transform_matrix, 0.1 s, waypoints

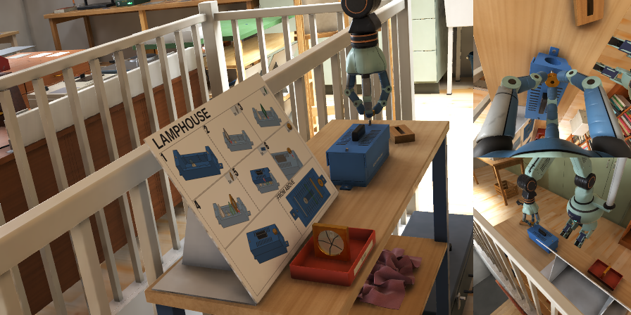R 470 7 115, -1 0 -100, -97 23 1, 19, tips 0 -17 146, 16 9 146, -15 9 146. Base. Camera 12 1350 521, 50 -80 -33, -87 -48 -13
matrix: -0.235 -0.972 -0.006 0.470 -0.972 0.235 0.002 0.007 0.000 0.006 -1.000 0.115; gripper: 0.019; thumb: 0.000 -0.017 0.146; index: 0.016 0.009 0.146; middle: -0.015 0.009 0.146
base: 0.000 0.000 0.000

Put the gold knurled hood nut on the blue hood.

matrix: -0.226 -0.974 -0.006 0.470 -0.974 0.226 0.006 0.007 -0.004 0.007 -1.000 0.110; gripper: 0.005; thumb: 0.000 -0.009 0.142; index: 0.005 0.003 0.140; middle: -0.005 0.003 0.140
base: 0.001 0.000 0.000
